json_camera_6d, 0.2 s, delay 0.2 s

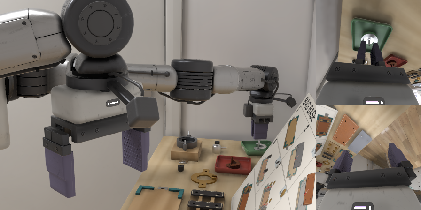R -68 76 517, 0 97 25, -73 17 -66, 94. L 306 88 1323, 0 97 25, 5 25 -97, 17. Base. Camera 473, 0 -97 -25
{"right": {"position": [-0.068, 0.076, 0.517], "rotation": [0.684, 0.185, -0.706, -0.729, 0.174, -0.662], "gripper": 0.094}, "left": {"position": [0.306, 0.088, 1.323], "rotation": [0.999, -0.015, 0.048, 0.050, 0.254, -0.966], "gripper": 0.017}, "base": [0.000, 0.000, 0.000]}

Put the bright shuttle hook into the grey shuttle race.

{"right": {"position": [-0.068, 0.076, 0.518], "rotation": [0.684, 0.185, -0.706, -0.729, 0.174, -0.662], "gripper": 0.094}, "left": {"position": [0.308, 0.103, 1.325], "rotation": [0.998, -0.017, 0.056, 0.058, 0.253, -0.966], "gripper": 0.017}, "base": [0.000, 0.000, 0.000]}
